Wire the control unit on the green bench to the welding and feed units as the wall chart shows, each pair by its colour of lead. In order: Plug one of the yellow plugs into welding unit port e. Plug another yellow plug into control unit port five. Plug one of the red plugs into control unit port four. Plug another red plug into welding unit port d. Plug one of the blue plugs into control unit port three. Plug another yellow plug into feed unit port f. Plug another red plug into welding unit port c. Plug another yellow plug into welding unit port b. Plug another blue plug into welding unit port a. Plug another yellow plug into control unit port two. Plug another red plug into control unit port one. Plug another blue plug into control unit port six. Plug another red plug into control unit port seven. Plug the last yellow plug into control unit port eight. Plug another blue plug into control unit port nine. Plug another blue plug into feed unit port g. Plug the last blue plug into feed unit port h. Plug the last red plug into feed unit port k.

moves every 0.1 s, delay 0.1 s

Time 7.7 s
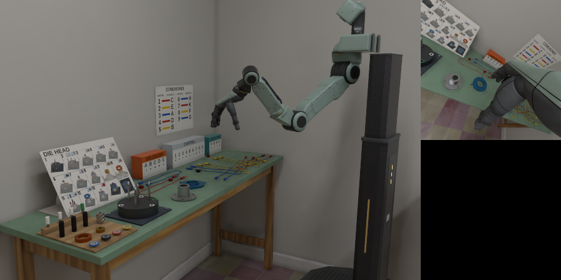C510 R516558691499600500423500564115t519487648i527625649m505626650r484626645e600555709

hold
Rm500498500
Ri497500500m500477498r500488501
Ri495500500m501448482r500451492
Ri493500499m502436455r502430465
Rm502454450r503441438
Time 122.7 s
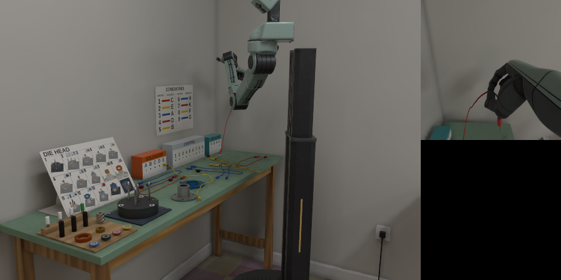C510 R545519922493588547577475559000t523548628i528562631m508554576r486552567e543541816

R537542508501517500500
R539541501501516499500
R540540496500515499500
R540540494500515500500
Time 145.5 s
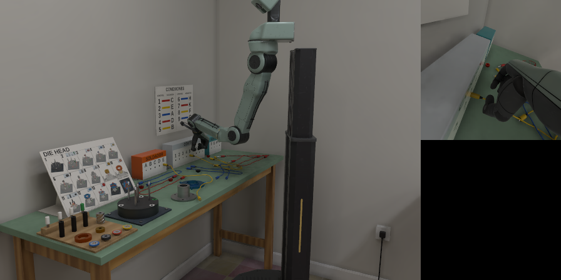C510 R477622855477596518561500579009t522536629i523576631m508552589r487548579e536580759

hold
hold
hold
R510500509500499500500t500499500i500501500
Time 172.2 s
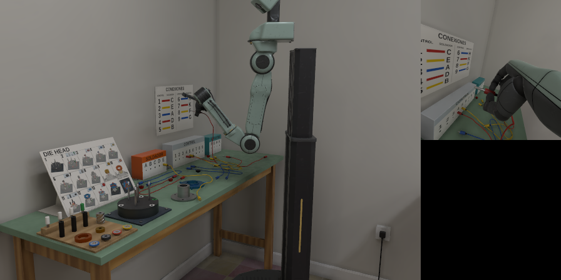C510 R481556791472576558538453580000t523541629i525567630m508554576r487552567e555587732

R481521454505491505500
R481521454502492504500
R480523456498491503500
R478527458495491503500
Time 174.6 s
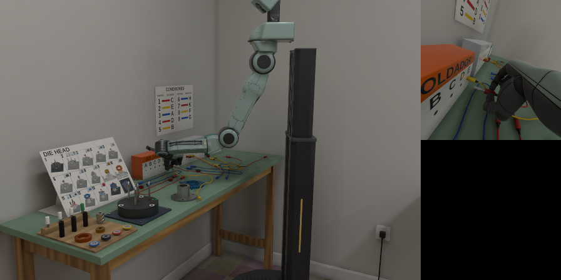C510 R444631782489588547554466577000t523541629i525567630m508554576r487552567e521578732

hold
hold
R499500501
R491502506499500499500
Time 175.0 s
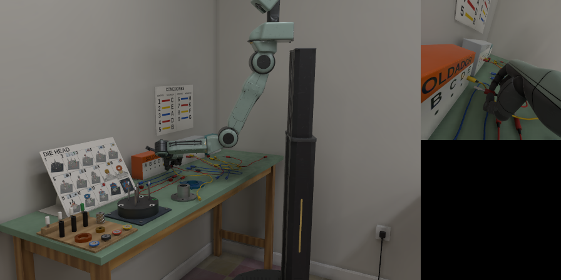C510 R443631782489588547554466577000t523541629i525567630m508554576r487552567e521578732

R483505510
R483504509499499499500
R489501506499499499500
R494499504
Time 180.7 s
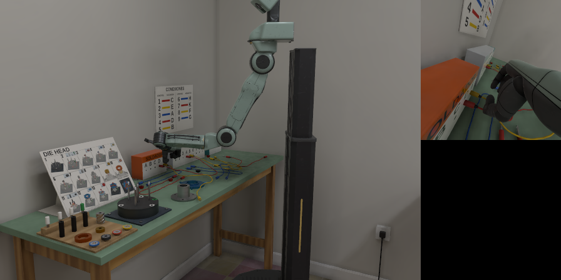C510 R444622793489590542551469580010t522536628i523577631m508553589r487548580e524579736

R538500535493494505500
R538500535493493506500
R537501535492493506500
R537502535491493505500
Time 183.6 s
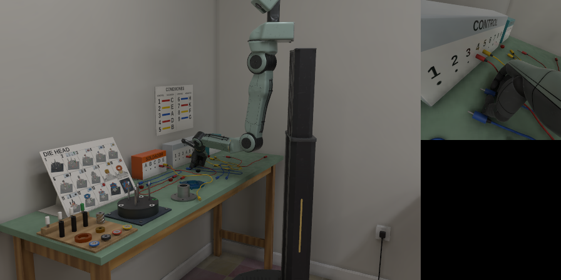C510 R473644829468594513537500593008t522537629i524575631m508553590r487548580e552586741

Rt500502500i501495500
Rt500501500i500495500
Rt500501500i500495500
R500500500t500499499i500498499
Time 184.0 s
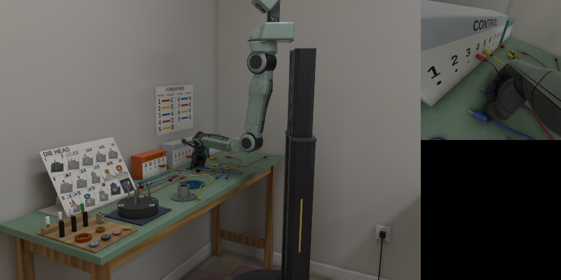C510 R473644829468594513537500593002t522540629i524570631m508553590r487548580e552586741

Rt501504498i501495497m500500498r500500498
Rt501508496i502492495m500499496r500500496
Rt501510496i502491496
Rm500500496r500500496
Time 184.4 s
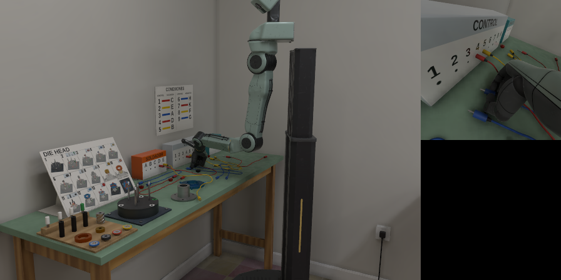C510 R473644829468594513537500593000t522541628i525568630m508552587r487548577e552586741

Rm500500496r500500497
Rm500500496r500500497
Ri501492496m500500496r500501497
hold
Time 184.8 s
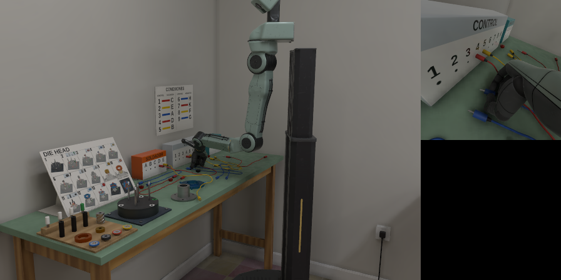C510 R473644829468594513537500593000t522541628i525567630m508552582r487548573e552586741

R502494499t501509496m500500496r500501497
R504483498
R506476498502502499500m500501497r500501497
R506475498506505498500
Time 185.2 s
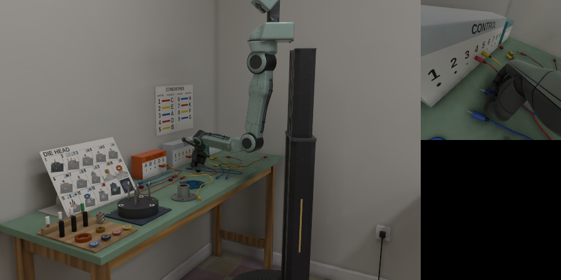C510 R474639829468594513537499593000t522541628i525567630m508552578r487550569e554586740

R504479499510507496500
R503485501512509494500i501491496m500501499r500502499
R502489502512509494500
R502489502512509494500
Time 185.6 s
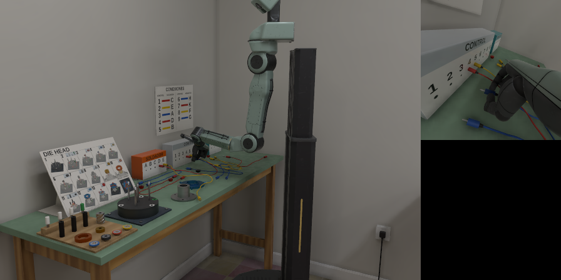C510 R477630830479592533548481585000t522541628i525567631m508554576r487552567e552586739

R501492504511508494500
R496497509508506495500
R492504511505504497500
R491510509
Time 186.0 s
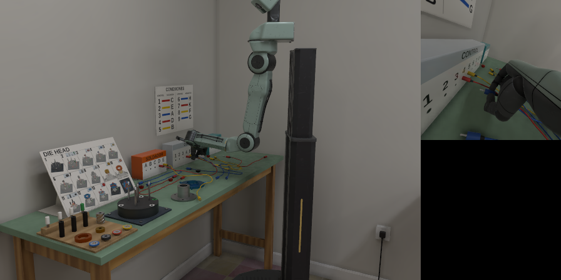C510 R477628833488588546554467577000t522541628i525567631m508554576r487552567e545585742

R493510505
R496505502
hold
hold
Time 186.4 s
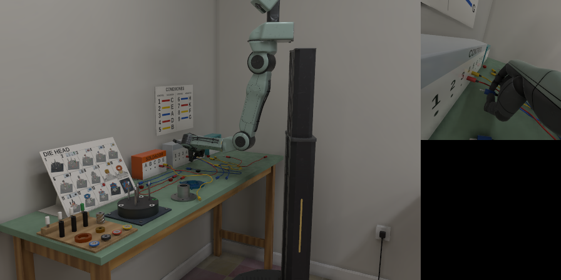C510 R474631835489588547554466577000t522541628i525567631m508554576r487552567e543585743

hold
hold
R492503505500500499500
R483505510
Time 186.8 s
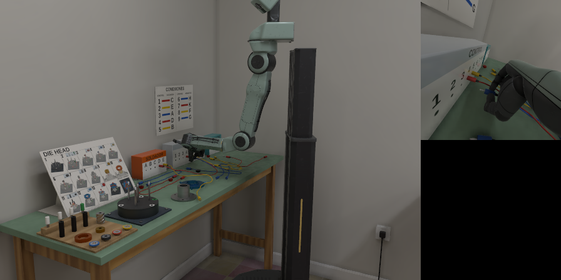C510 R474631835489588546554466577000t522541628i525567631m508554576r487552567e541584744

R479503511499501499500
R481501510
R486499508
R491499505
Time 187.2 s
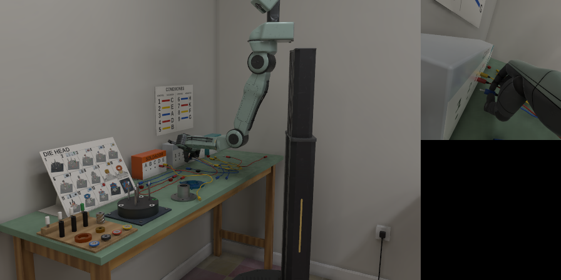C510 R465633840491588546555466577000t522541628i525567631m508554576r487552567e532581749

R494499503
R495500502
hold
R499500501
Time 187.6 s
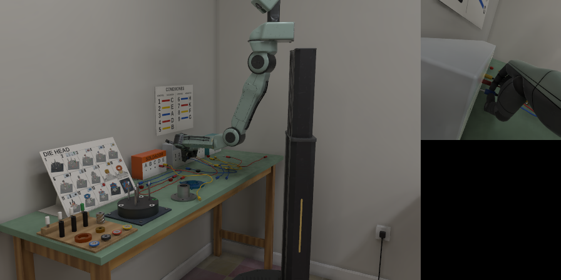C510 R463632841491588546555466577000t522541628i525567631m508554576r487552567e530580750

hold
hold
hold
Rt502516493i503486491m500500501r500499501
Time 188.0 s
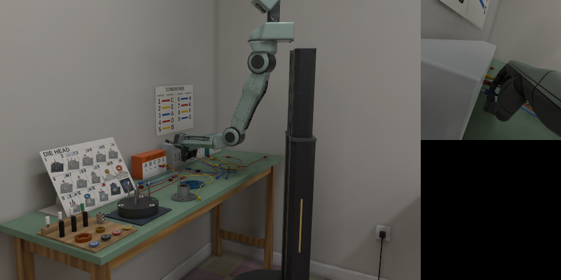C510 R463632842491588546555466577000t522541628i525567631m508554576r487552567e530580750

R498500501t504524487i505478485
R496500502t504526485i505477483
Rt504524486i505477484
Rt504525486i505476484m500500499
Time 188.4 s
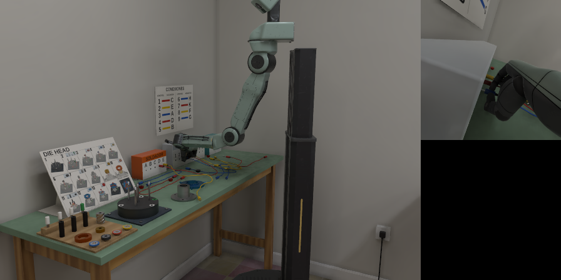C510 R462633842491588546555466577000t522542628i525567631m508554577r487551568e529580751

Rt504526485i505475483r500501499
hold
hold
R496499502
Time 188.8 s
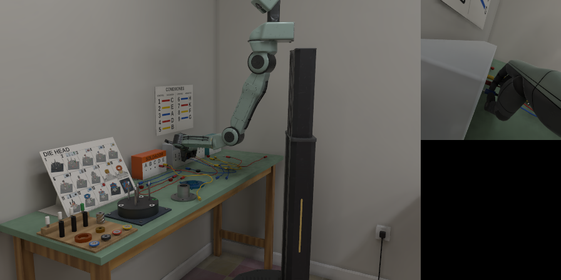C510 R462632842491588546554466577000t521542629i525567631m508554576r487552567e529580751

R492499503
R490498504
R490498504
R488498505
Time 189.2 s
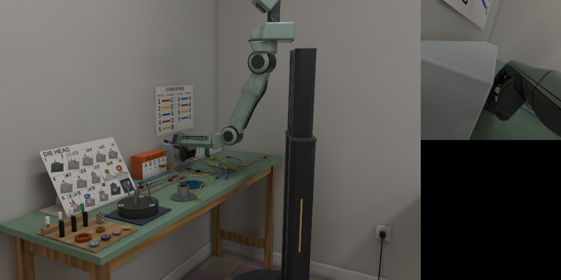C510 R461632843491589546555466576000t520543629i525567631m508554576r487552567e527579752

R487499506
R489499505
hold
hold
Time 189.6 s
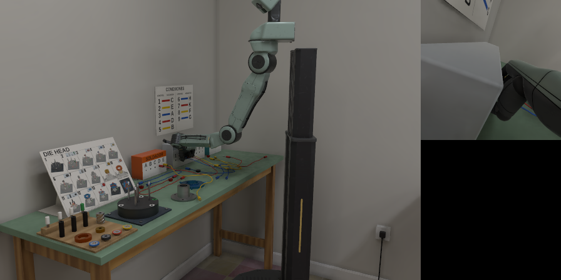C510 R459632843491588546555466576000t519543628i525568631m508554576r487552567e525578753

R495499503
R500500501
R502500500
R503500499
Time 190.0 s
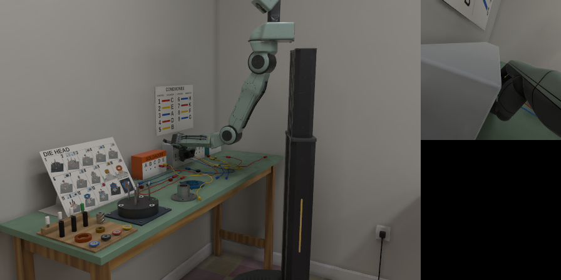C510 R459632843490588546555466577000t519543628i525567631m508554576r487552567e527579752

R503500498
Rt505522487i504478485
R502500499t504521488i504479486
Rt505523486i505477484
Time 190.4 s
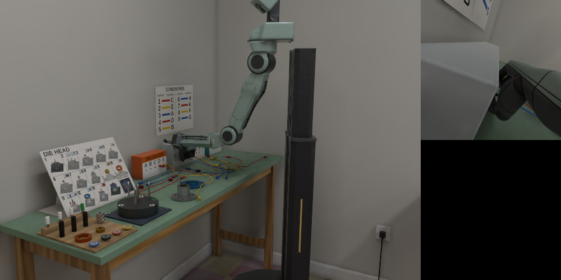C510 R460632843490588546554466577000t520543629i525567631m508554576r487552567e527579752

Rt505526484i505475482
R501500500
R500500500t504520488i504481487
Rt501507497i501493497
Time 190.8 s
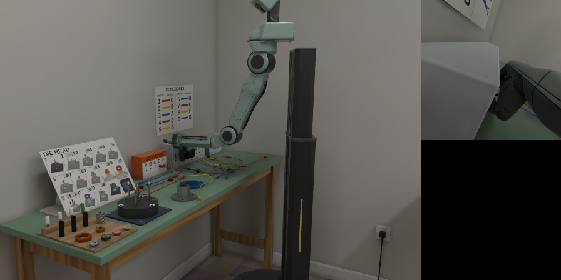C510 R460632843491588546554466577000t520543629i525567631m508554576r487552567e527579752

Rt500499500i499500500
R500500500
Rt500499500i500501500
hold
Rt501497499i500503499
Rt501493500i499508499m500499504r500498503
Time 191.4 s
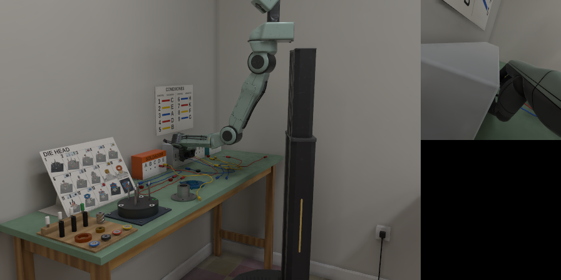C510 R460632843491588546555466577002t520540629i524569632m508554576r487552567e527579752

Rt502493499i499509498m500498508r500497507
Rt501497500i499505499m500498509r500497508
R501498500t501501500i500501500m500500508r500498507
R507488496m500500506r500499506
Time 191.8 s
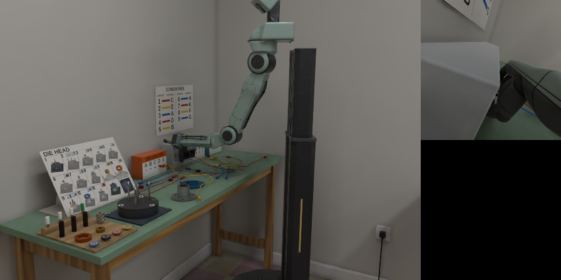C510 R460632843491588546554466577011t522534628i523577630m508552584r487549575e527579752

R513479492t500502500i500499500r500500504
R517476490t500501500
R518479490
R511488494m500501501
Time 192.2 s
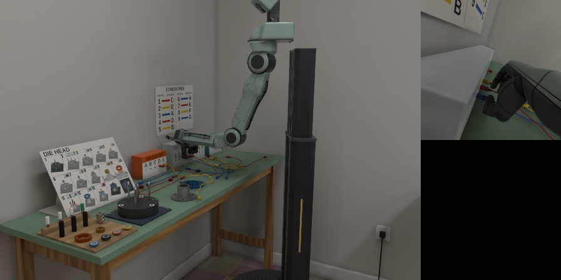C510 R466624840490588546554466577009t522536629i523577630m508552589r487548579e535582747

R503497499
hold
hold
hold
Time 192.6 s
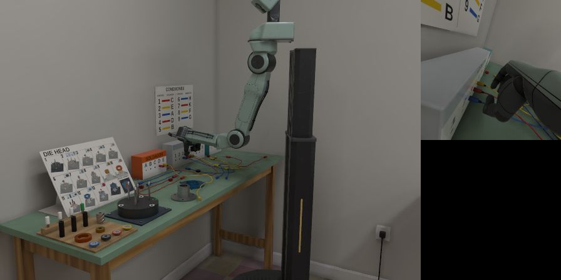C510 R467622839491588546554466577009t522536629i523577630m508553590r487548579e536582747

hold
R508503509499501501500t500499500
R516506519498503502500
R519507522495507504500
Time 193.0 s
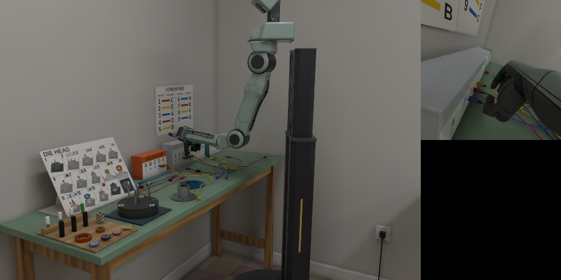C510 R470623841490589545556467576010t522536629i523577630m508553590r487548579e537582748

R517505521492512506500
R515504519491514507500
R514504517492514508500
R514505515493514509500
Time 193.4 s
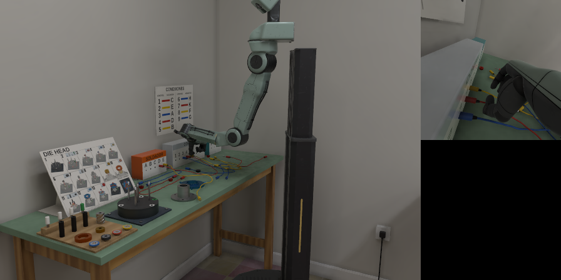C510 R477625850489592536571482568010t522536629i523577630m508553590r487548579e533580755

R513504515493514509500
R514504516493514509500
R514504517493514509500
R516505517494514510500
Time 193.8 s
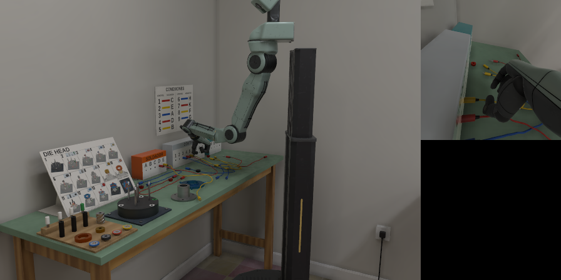C510 R483628857482594529585500552010t522536629i523577630m508553590r487548579e531577763

R518505519495513510500
R519506520497508506500
R517506519499504503500
R510504511
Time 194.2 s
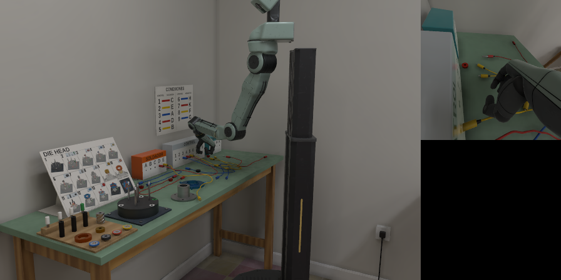C510 R490630865476593527592513538010t522536629i523577630m508553590r487548579e533576769

R503501504
hold
hold
R500499500500500500500
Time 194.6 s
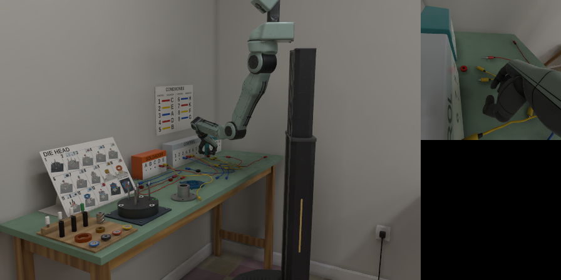C510 R492631867475593527592514537010t522536629i523577630m508553590r487548579e533575770

hold
hold
hold
R500500499 B500500499
B504500491
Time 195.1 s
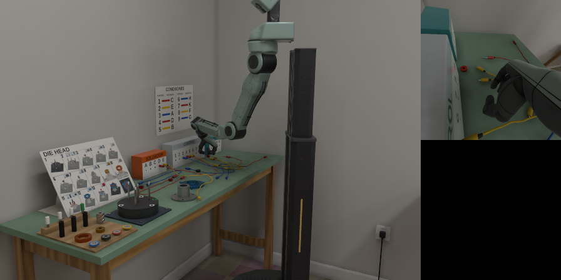C510 R492631867475593527592514537010t522536629i523577630m508553590r487548579e533575770

B510500477
R500500501 B515500463
B518499454
R500501501 B520499451
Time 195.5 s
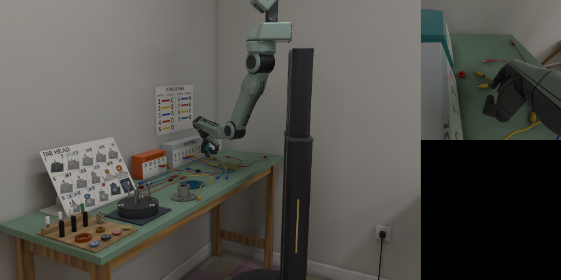C510 R499631875477593529595514529010t522536629i523577630m508553590r487548579e531576775

B519499456
B515500466
B509500479
R500499499
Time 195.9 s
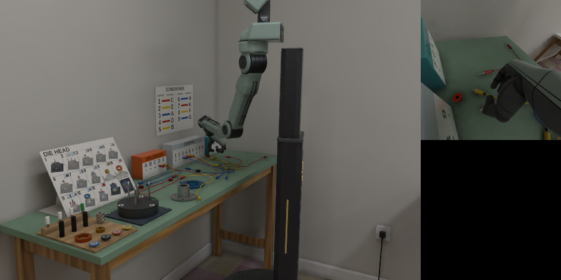C510 R510631885481593531597514517010t522536629i523577630m508553590r487548579e530576781

R500499499
R500499499
hold
hold
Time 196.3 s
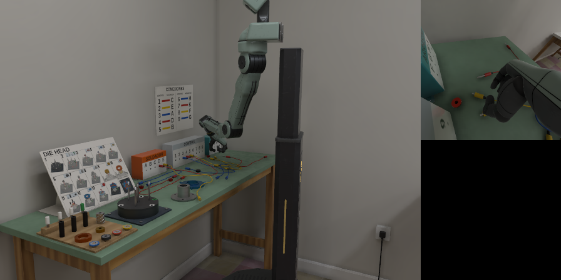C510 R510631885481593532598514517010t522536629i523577630m508553590r487548579e530575781

hold
hold
hold
hold
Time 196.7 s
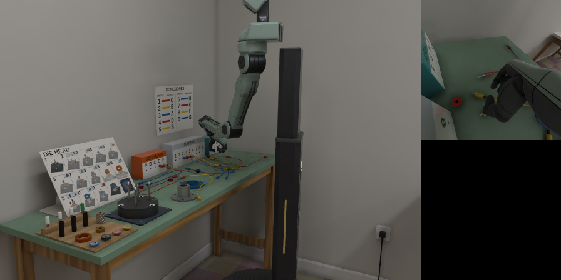C510 R510631885481593531598514517010t522536629i523577630m508553590r487548579e530575781

R500500499
hold
hold
R500500500
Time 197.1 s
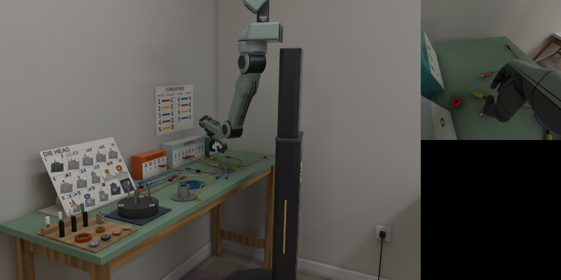C510 R510631885481593531598514517010t522536629i523577630m508553590r487548579e530576781

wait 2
R497507508501500495500
R495515516502500491500
R494520517502499491500
R496523512501499493500
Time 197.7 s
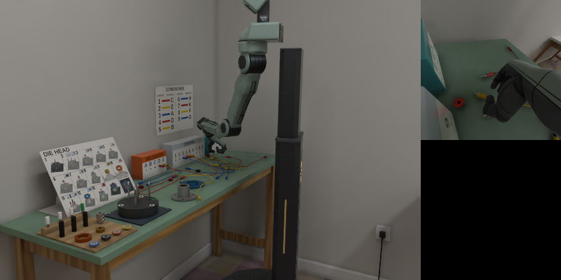C510 R509635890489594533598505517010t522536629i523577630m508553590r487548579e525571787

R498520506501500496500
R499514501
R500507499
hold
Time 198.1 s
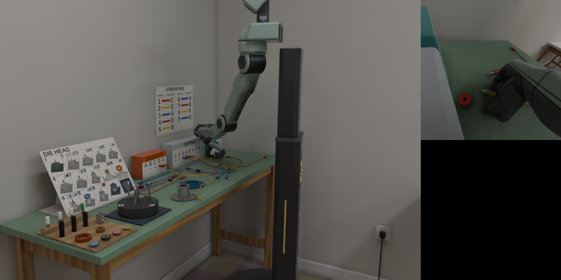C510 R508643892494594534598500518010t522536629i523577630m508553590r487548579e522568791

hold
hold
Rt500502500i500498500
Rt501505500i501495500
R500500500
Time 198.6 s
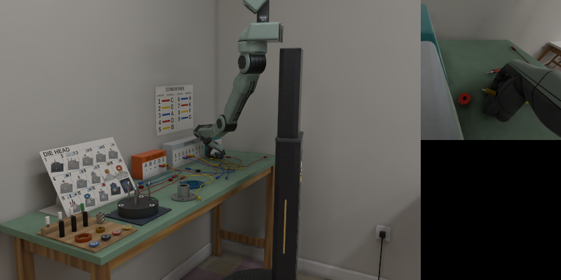C510 R508643892494594534598500518007t522537629i524575630m508553590r487548579e522568791

Rt500503500i500495500
Ri500495500
Rt500501500i501495500
Rt500498500i500499500
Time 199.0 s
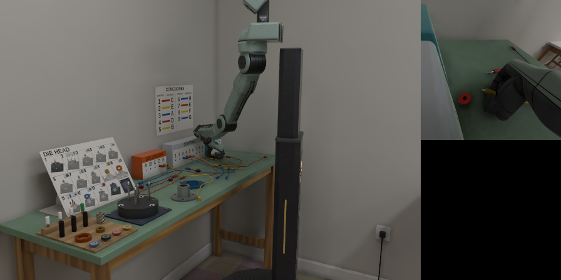C510 R508644892494594534598500518002t522540629i524569631m508553590r487548579e522568791

Rt500502498i500498498m500500498r500500499
Rt501506497i501495497m500499496r500500496
Rt501508496i501493496
Ri501494497m500500496r500500496
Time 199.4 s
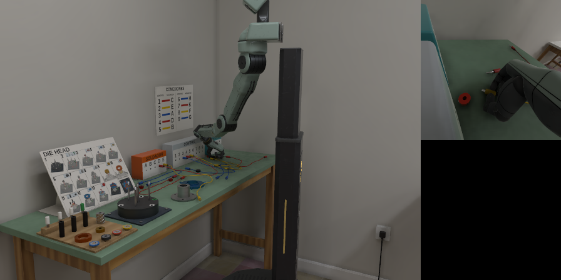C510 R508644892494594534598500518000t522541628i525568630m508552586r487548576e522568791

Rt501509497i501493497m500500496r500500497
Rm500500496r500500497
Rm500500496r500501497
Ri502492497m500500496r500501497
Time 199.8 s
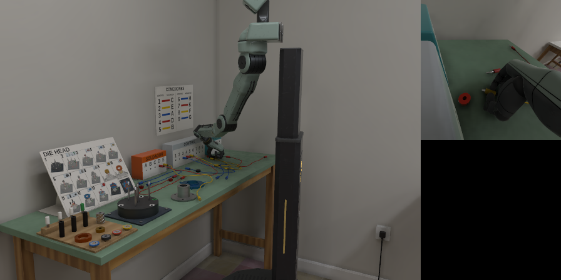C510 R508644892494594534598500518000t523542628i525568630m508552581r487549572e522568791

R501497499
R503486497m500500497r500501497
R507473495
R510461497500498500500i500492496m500501498
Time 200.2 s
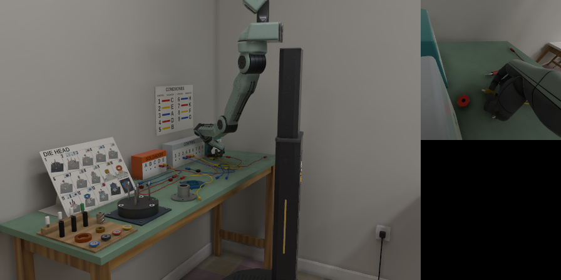C510 R510637891494594534598500518000t523541629i526568631m508552578r487550569e525571788

R512454500500496500500r500502499
R515450502499495500500
R516449504499494499500
R516448505500493499500
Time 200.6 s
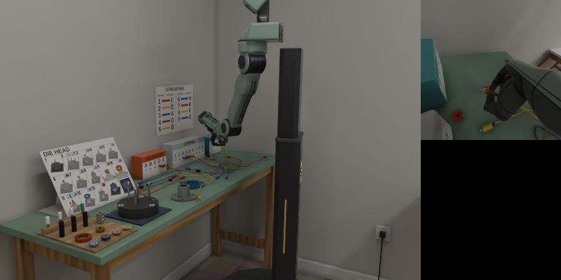C510 R516616892491594533597500525000t522541628i525567631m508553577r487552568e529574784

R516448505500493500500
R516448505500493500500
R517447507500492499500
R518449509500492499500
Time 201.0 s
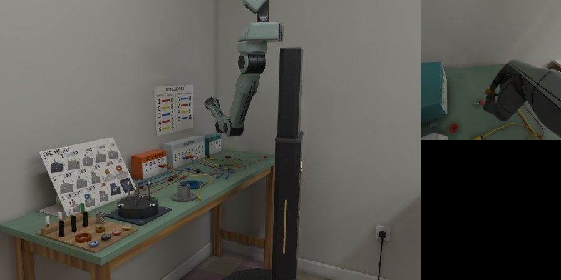C510 R523592894488594532593500536000t522541628i525567631m508553577r487552568e532573787

R520451511500492500500
R523454516499492500500
R526456521499491500500
R529464528500491500500
